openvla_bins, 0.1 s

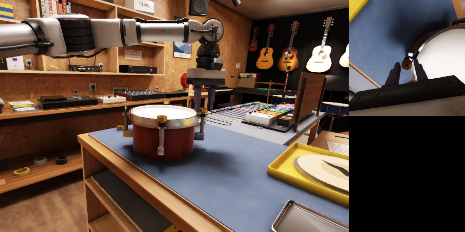R 93 -26 596, -4 97 24, -92 5 -38, 35. Base. Camera 263, 5 -97 -24

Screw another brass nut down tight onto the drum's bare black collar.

128 129 128 130 108 123 0 128 128 128
